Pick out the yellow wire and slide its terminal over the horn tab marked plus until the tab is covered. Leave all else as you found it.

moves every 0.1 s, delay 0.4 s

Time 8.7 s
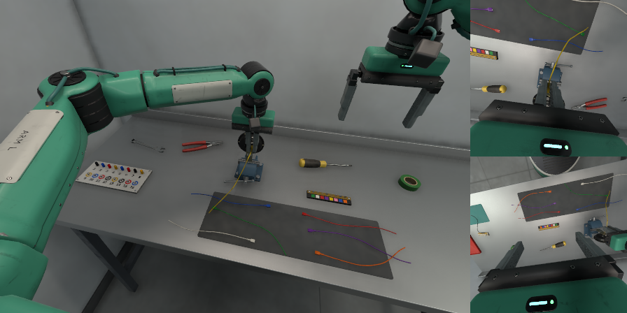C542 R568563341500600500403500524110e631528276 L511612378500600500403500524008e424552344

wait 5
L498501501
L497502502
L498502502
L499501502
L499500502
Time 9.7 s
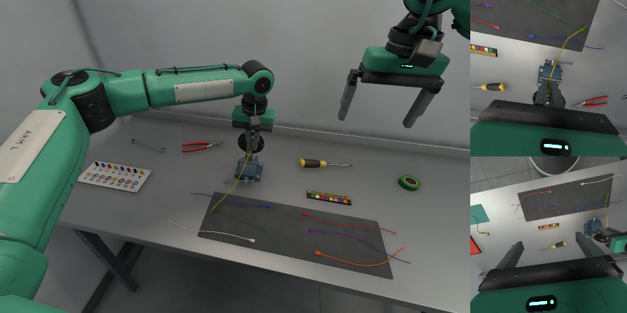C542 R568563341500600500403500524110e631528276 L512612380500600500403500524008e426553344

L499499502
L500499502
L501499502
L500499502
L501499503
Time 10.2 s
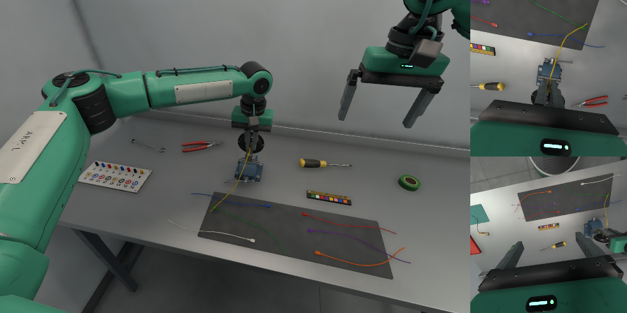C542 R568563341500600500403500524110e631528276 L511613381500600500403500524008e426553344

hold
L501499503
hold
hold
L501499505
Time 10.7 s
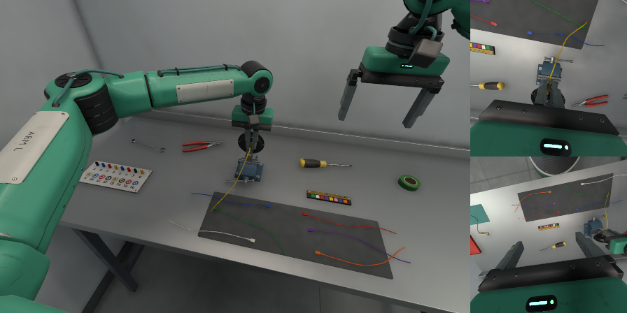C542 R568562341500600500403500524110e631528277 L511613382500600500403500524008e427554345

L502499508
L502499511
L503499514502499499500
L503499516
L503499515
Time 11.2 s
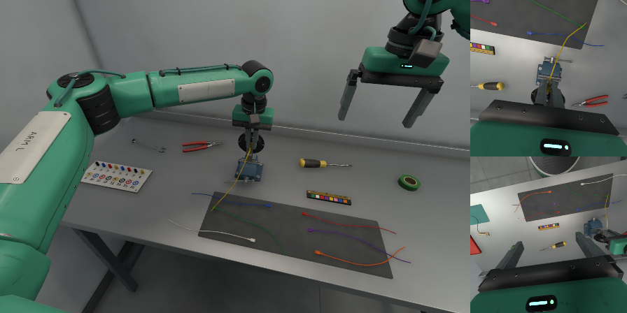C542 R569562341500600500403500524110e631528277 L511613383499600499403500524008e428554345

L503499516
L503499515
L502499510
L501500506
L500500501
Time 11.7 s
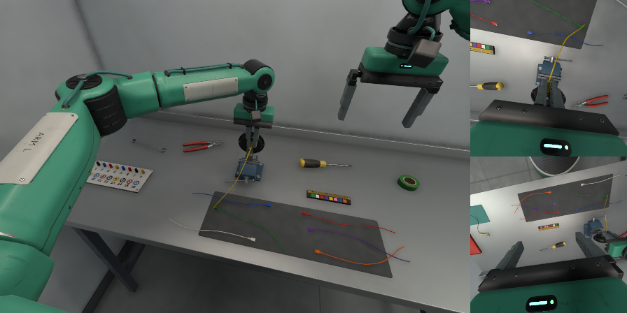C542 R569562342500600500403500524110e632529279 L512613386498600496403499524008e431555347

L499500498
L499499497
hold
L499499497
hold
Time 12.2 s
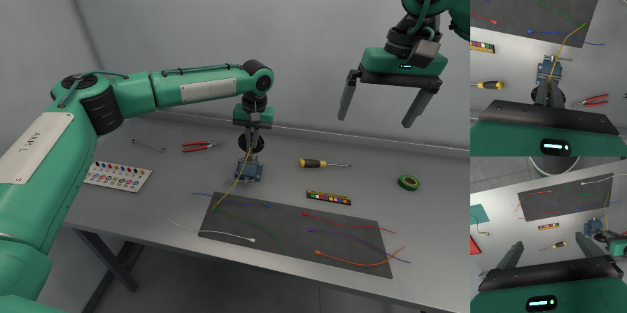C542 R569563342500600500403500524110e631529277 L512613384499600499403500524008e429554345

hold
hold
L499499498500500500500
L500499499
hold
hold
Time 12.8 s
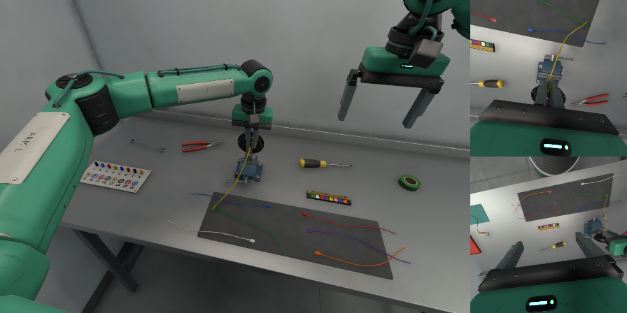C542 R568563341500600500403500524110e631528276 L511613383500600501403500523008e427554344

L499499498500500500540
L499499498500500500540
L499499497499500500540
L499499498499500500521
hold
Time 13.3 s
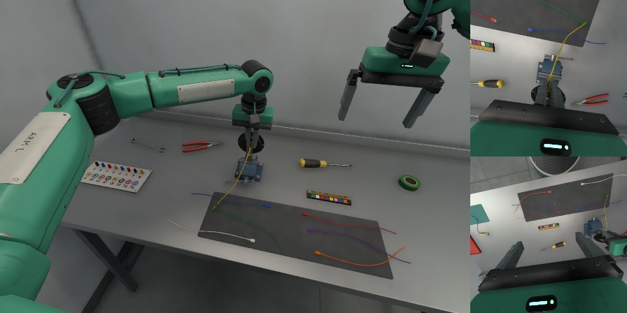C542 R568563341500600500403500524110e631528276 L512613384500600501403500523008e427554344

hold
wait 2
L499498499
L499495498
L499489497
L499480495
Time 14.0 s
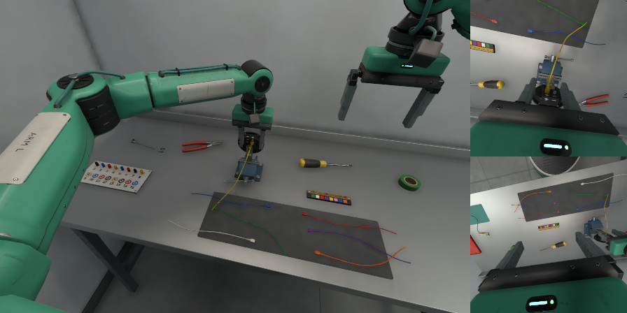C542 R568563341500600500403500524110e631528276 L511613383500600500403500523050e427554344

L498474493
L497470490
L497470488
L497475488e498486498
L497483491
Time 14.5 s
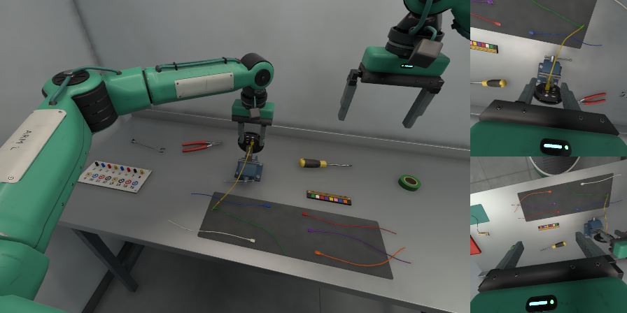C542 R568563341500600500403500524110e631528276 L511607382500600500403500523050e426552344

L498489494
L499495497
L499498498
hold
hold
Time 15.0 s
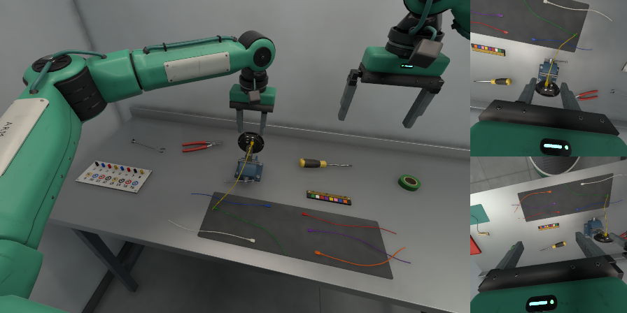C542 R568563341500600500403500524110e631528277 L510595377500600500403500524050e424545343

hold
hold
hold
hold
hold
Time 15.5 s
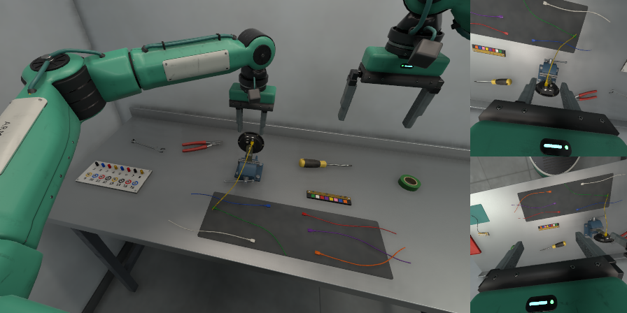C542 R568563341500600500403500524110e631528276 L510594377500600500403500523050e423545343

hold
hold
hold
hold
hold
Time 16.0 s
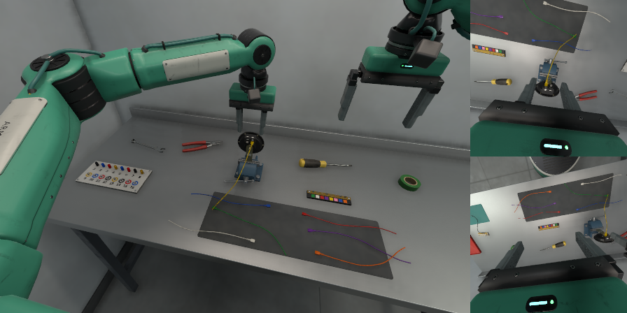C542 R568563341500600500403500524110e631528276 L510594377500600500403500523050e423545343

done
